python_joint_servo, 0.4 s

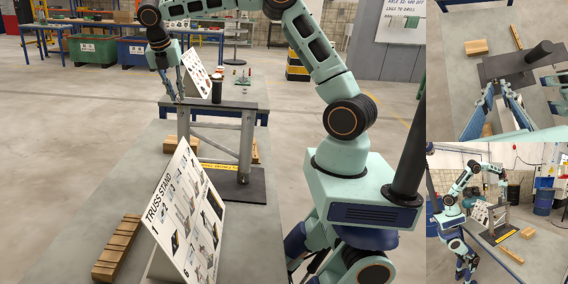R joints 37 37 42 75 -44 90 95, 531 -214 373, -18 -35 -92, -98 1 19, 19. Torso joints 392. Base. Camera 322 783 671, 7 -90 -42, -99 -10 4
arm.servo_j([0.651, 0.650, 0.734, 1.303, -0.776, 1.568, 1.662])
arm.gripper.move(0.019)
torso.move(0.392)
base.move(0.000, 0.000, 0.000)

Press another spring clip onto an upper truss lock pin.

arm.servo_j([0.661, 0.656, 0.727, 1.315, -0.779, 1.545, 1.657])
arm.gripper.move(0.000)
